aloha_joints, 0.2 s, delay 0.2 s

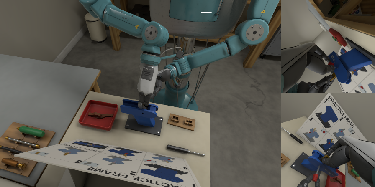R joints 58 28 -81 97 21 -78 76, 509 -109 159, 4 -5 -100, 100 -7 5, 0, tips 15 36 124, 16 55 126, 7 45 63. L joints 32 2 -92 63 -87 -43 40, 447 -120 112, 100 -5 0, 5 100 0, 3, tips 15 -34 124, 16 -60 125, 7 -44 65. Torso joints 481. Base. Camera 841 -32 636, -59 -18 -78, -24 97 -3
[0.557, 0.035, -1.600, 1.094, -1.525, -0.754, 0.698, 0.03, 0.015, -0.034, 0.124, 0.016, -0.060, 0.125, 0.007, -0.044, 0.065, 1.016, 0.481, -1.408, 1.689, 0.365, -1.353, 1.331, 0.00, 0.015, 0.036, 0.124, 0.016, 0.055, 0.126, 0.007, 0.045, 0.063, 0.481, 0.000, 0.000, 0.000]

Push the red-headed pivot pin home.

[0.588, 0.016, -1.599, 1.036, -1.539, -0.735, 0.754, 0.00, 0.016, -0.045, 0.122, 0.018, -0.047, 0.121, 0.007, -0.045, 0.063, 1.027, 0.521, -1.375, 1.760, 0.383, -1.361, 1.330, 0.04, 0.015, 0.033, 0.124, 0.015, 0.058, 0.126, 0.007, 0.044, 0.063, 0.481, 0.000, 0.000, 0.000]
